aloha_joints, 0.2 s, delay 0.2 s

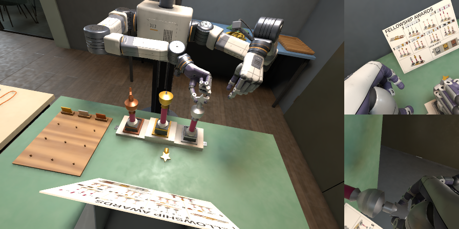R joints 91 1 -90 95 27 -50 -1, 559 239 1034, 90 13 -42, -13 99 2, 11, tips 15 28 124, 15 64 125, 7 45 65, -10 42 58, -21 41 52. L joints 75 65 -43 102 81 -86 37, 557 330 1092, 0 -26 -96, -100 0 0, 22, tips 15 -21 124, 16 -72 126, 7 -44 74, -10 -40 66, -21 -39 60. Torso joints 619. Base. Camera 1067 155 1417, -72 -2 -69, -14 98 12
[1.314, 1.139, -0.742, 1.779, 1.418, -1.498, 0.641, 0.23, 0.015, -0.021, 0.124, 0.016, -0.072, 0.126, 0.007, -0.044, 0.074, -0.010, -0.040, 0.066, -0.021, -0.039, 0.060, 1.596, 0.013, -1.570, 1.664, 0.467, -0.869, -0.009, 0.11, 0.015, 0.028, 0.124, 0.015, 0.064, 0.125, 0.007, 0.045, 0.065, -0.010, 0.042, 0.058, -0.021, 0.041, 0.052, 0.619, 0.000, 0.000, 0.000]

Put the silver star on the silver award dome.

[1.314, 1.139, -0.742, 1.779, 1.418, -1.498, 0.641, 0.23, 0.015, -0.021, 0.124, 0.016, -0.072, 0.125, 0.007, -0.044, 0.074, -0.010, -0.040, 0.065, -0.021, -0.039, 0.060, 1.596, 0.013, -1.570, 1.663, 0.468, -0.870, -0.010, 0.20, 0.015, 0.022, 0.124, 0.015, 0.070, 0.126, 0.007, 0.045, 0.064, -0.010, 0.043, 0.057, -0.022, 0.042, 0.052, 0.619, 0.000, 0.000, 0.000]
